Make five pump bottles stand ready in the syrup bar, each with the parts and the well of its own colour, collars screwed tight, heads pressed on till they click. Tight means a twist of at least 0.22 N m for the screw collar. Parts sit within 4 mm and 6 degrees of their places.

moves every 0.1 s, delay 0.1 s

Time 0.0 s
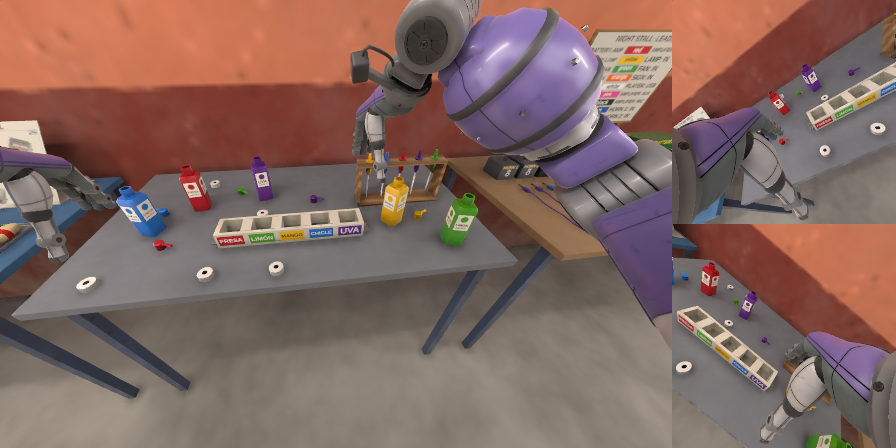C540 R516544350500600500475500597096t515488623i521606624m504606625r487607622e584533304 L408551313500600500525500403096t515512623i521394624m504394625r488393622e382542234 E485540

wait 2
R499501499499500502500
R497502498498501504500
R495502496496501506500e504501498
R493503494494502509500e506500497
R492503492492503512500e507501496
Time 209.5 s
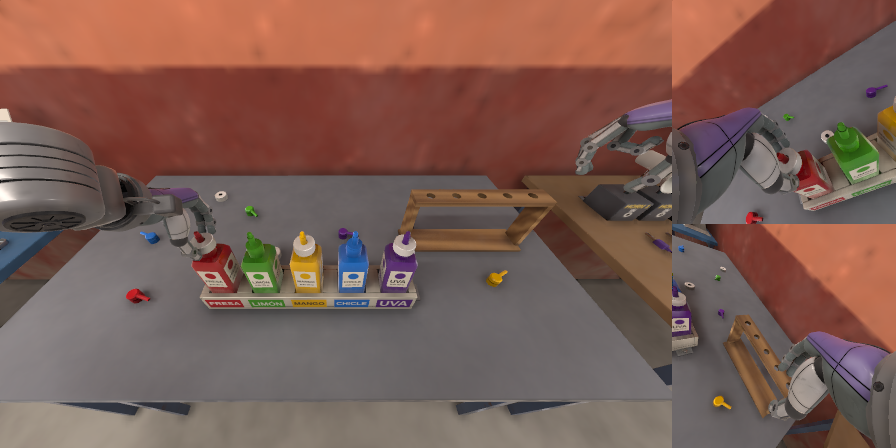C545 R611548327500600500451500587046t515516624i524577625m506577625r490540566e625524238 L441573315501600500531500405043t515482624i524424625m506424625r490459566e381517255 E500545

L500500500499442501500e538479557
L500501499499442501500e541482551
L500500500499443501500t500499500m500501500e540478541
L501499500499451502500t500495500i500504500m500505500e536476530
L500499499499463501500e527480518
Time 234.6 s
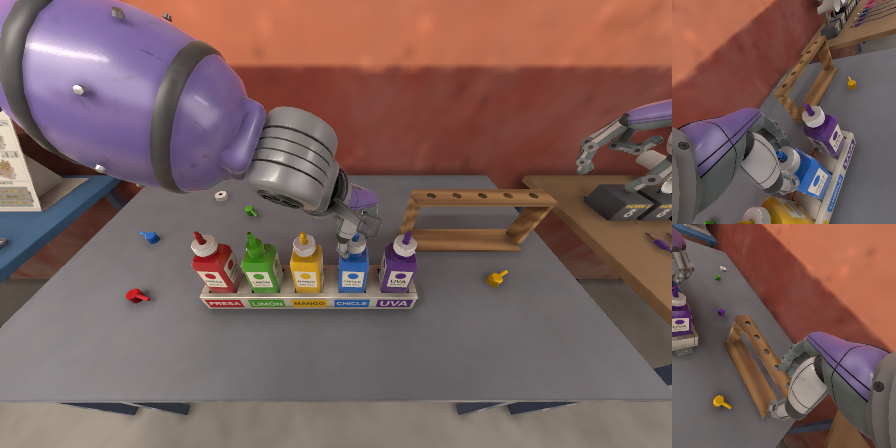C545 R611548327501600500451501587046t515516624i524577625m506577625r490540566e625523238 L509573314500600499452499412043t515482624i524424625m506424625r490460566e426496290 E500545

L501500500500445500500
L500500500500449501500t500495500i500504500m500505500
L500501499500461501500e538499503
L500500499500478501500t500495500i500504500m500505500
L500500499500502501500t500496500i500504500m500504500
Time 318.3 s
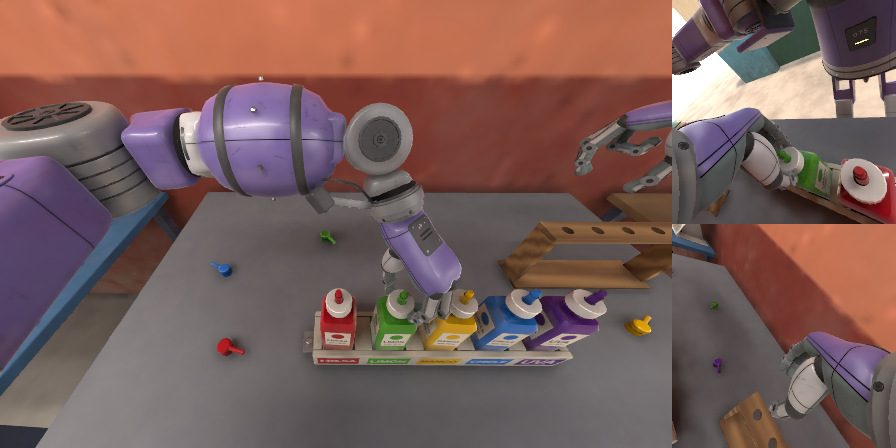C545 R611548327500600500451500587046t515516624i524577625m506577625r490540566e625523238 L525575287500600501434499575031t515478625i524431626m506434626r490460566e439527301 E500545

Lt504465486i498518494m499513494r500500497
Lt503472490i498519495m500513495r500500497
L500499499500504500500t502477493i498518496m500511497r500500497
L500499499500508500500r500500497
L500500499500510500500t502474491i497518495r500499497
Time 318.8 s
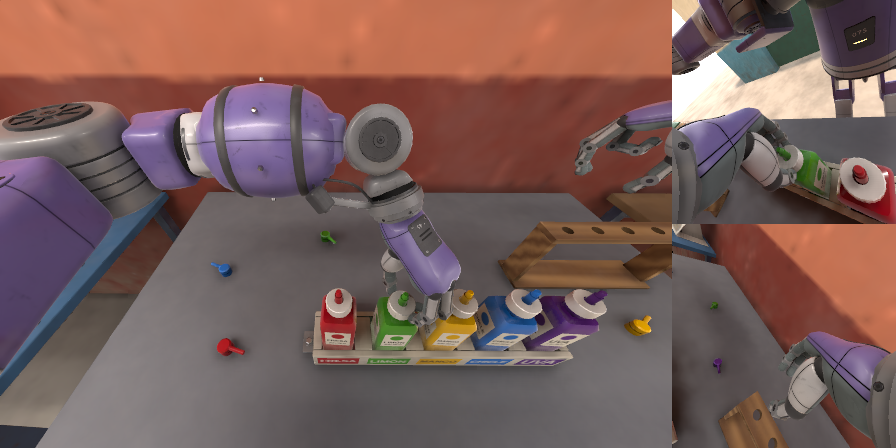C545 R611548327500600500451500587046t515516624i524577625m506577625r490540566e625523238 L525575287500600501437499577027t515474624i525430625m506434624r490460561e440528301 E500545

L500500500500510500500t502470489i497520494m500512495r500499497
L500500500500509501500t502466487i497521494m500513495
L500500499500507501500t501465486i497522493m500513494r500499498e508497501
L500500499500505500500
Li498523493r500499499
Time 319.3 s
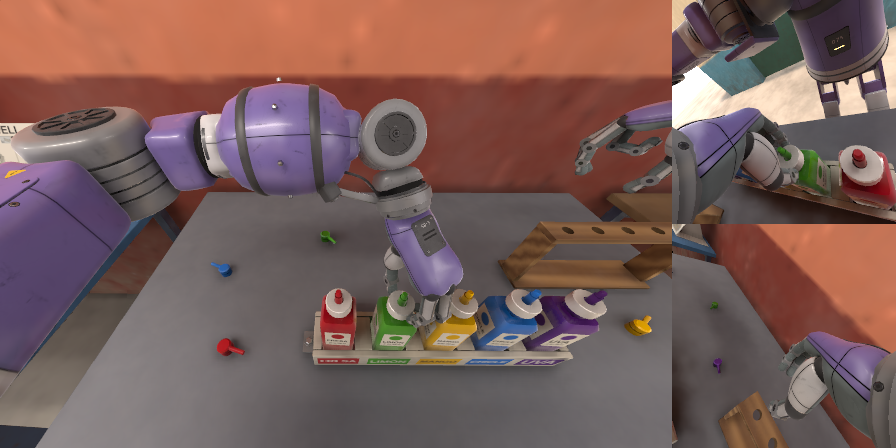C545 R611548327500600500451501587046t515516624i524577625m506577625r490540566e625523238 L525575287499600500448499585027t518475624i523429626m505435624r490458557e444528301 E500545

hold
hold
L500500500500503500500t498465486m501512495r500499499
L499500500500505500500
hold
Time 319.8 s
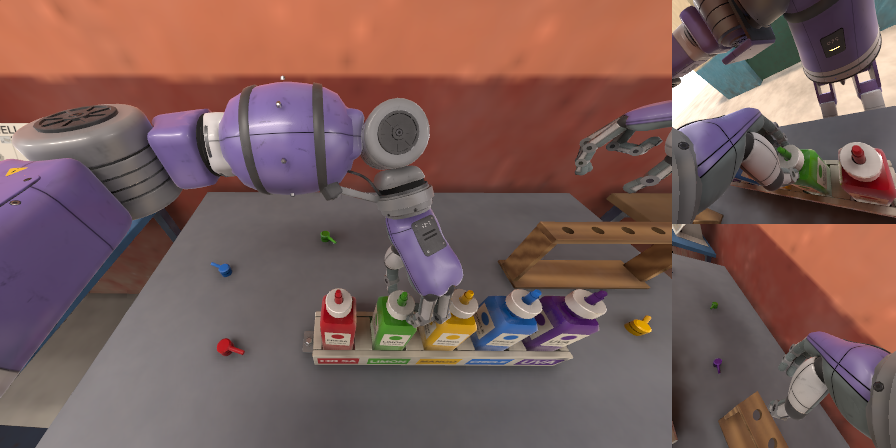C545 R611548327500600500451500587046t515516624i524577625m506577625r490540566e625523238 L525575288500600501451499587027t518475624i523429626m505435624r490457556e444528301 E500545

hold
L500500499t497473490i499517495m500509496
Lt498490498i500506499m500503499
Lt500501500i500499500m500499500
Lt500501500i500499500
Lt499501500i500498500m500498500
Lt499501500i500498500m500497500
Lt499505500i500495500m500494500r500501502
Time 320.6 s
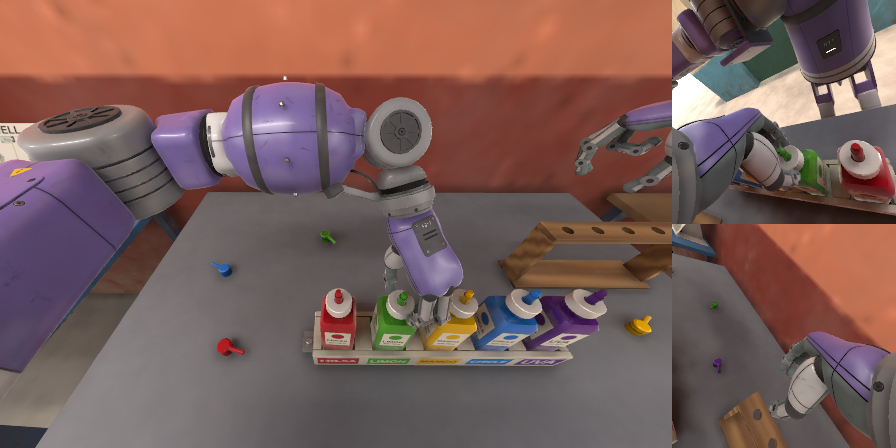C545 R611548327500600500451500587046t515516624i524577625m506577625r490540566e625523238 L525575287500600501453499588033t519478625i523427626m505433624r490457555e445528301 E500545

Lt498504500i500497500m501493501r500501505
Lt497503500i500500499m501495501r500501505
Lt497500500i500502500r500501505
L500498500t498496500i500503500m501502500r500502506
L500486500t499494499i500501500m500502500
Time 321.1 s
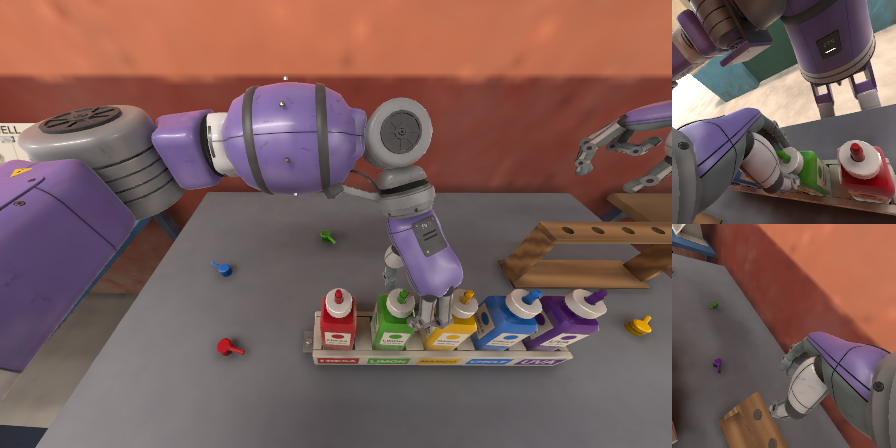C545 R611548327500600500451500587046t515516624i524577625m506577625r490540566e625523238 L525575287500600500453499588041t516482625i523425625m506426625r490458562e445528301 E500545

L500471500500498500500t500486498i500505499m500506499r500501501
L500462501500491500500t500497500i500502500m500501500r500500501e493478498
L498463503500484500500t501492499i500506500m500504499r500500499e486474496
L495477510500481500500t500506501i500500501m500498501r500500501
L491493518500480500500i500499500r500500501
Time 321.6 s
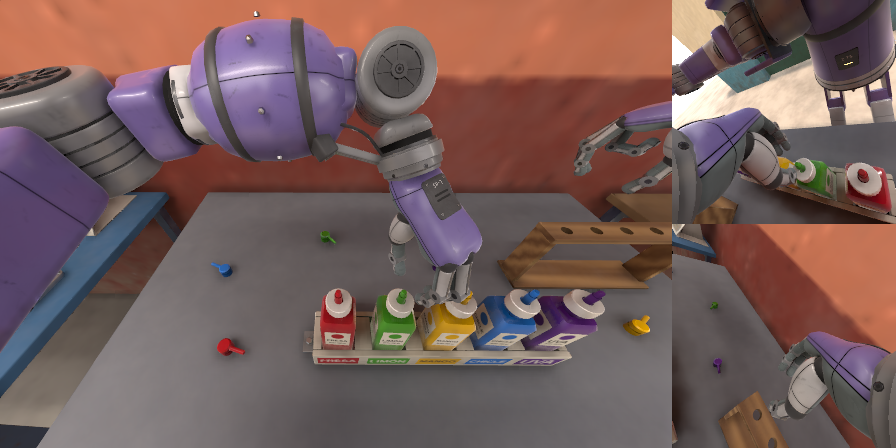C545 R611549328500600500451500587046t515516624i524577625m506577625r490540566e625523238 L525561289500600501440499580025t515471624i523431625m506431625r490460565e442521301 E500545

L487510526500480500500
L485518531500481500500m500499500
L484522533500480500500e477508495
L485522533500480500500e480507495
L485522533500481500500e482508495
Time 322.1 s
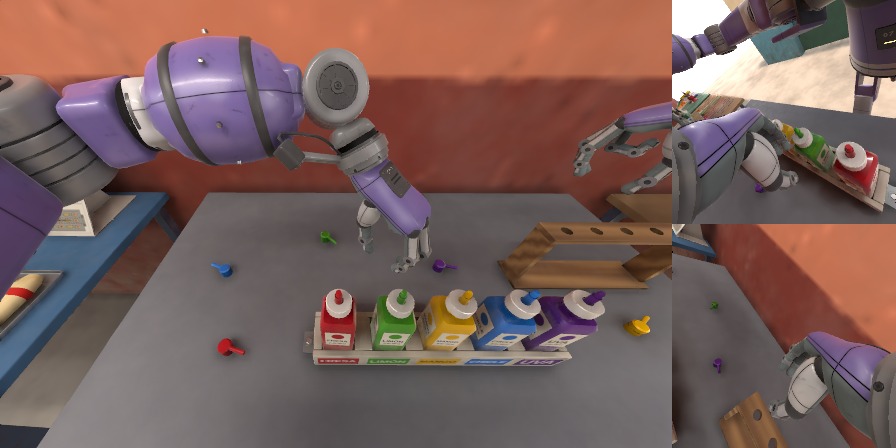C545 R611549327500600500451501587046t515516624i524577625m506577625r490540566e625523238 L518567303499600500416499554034t515478624i523429625m506429626r490460566e431521298 E500545

L484522534500481500500e484509495
L484522533501480500500e485508495
L484522534501480500500e487507495
L484523533501480500500
L485522534501480500500
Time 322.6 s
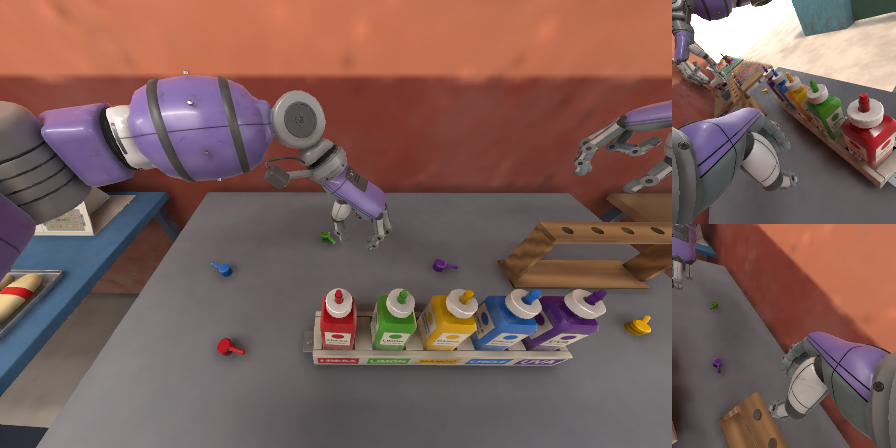C545 R611549328500600500451500587046t515516624i524577625m506577625r490540566e625523238 L510578320499600500402499521034t515478624i523429625m506429625r490460566e422526296 E500545

L484523533500480500500
L485521533500481500500
L484522533501480500500e497505499
L484523533501480500500e498504499
L484522533501480500500e500506500
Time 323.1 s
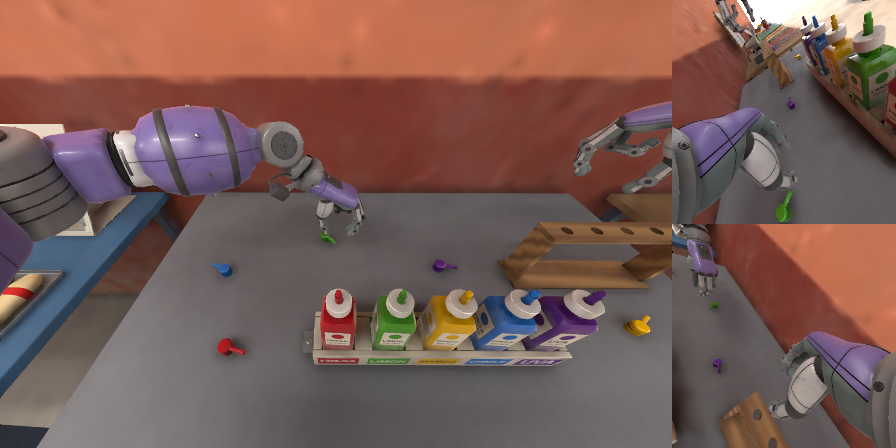C545 R611549327500600500451500587046t515516624i524577625m506577625r490540566e625523238 L501591340499600499402499482034t515478624i523429625m506429625r490460566e419530294 E500545

L485522533501481500500e501507500
L486520531501482500500e504507502
L487518528500483500500e505506502
L490513521500487500500e505504502
L493511515501491500500
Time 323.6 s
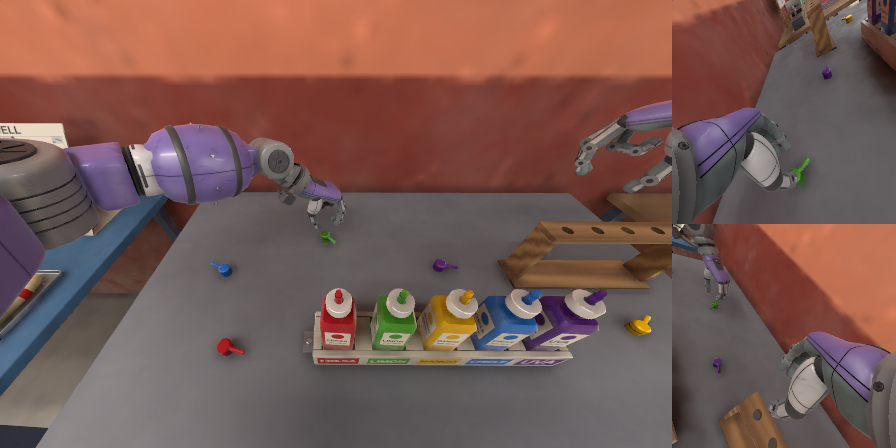C545 R611548327500600500451500587046t515516624i524577625m506577625r490540566e625523238 L494601354499600499412499452034t515478624i523429625m506429625r490460566e421534295 E500545

L497505507501496500500
hold
hold
hold
L500512499
L500524499
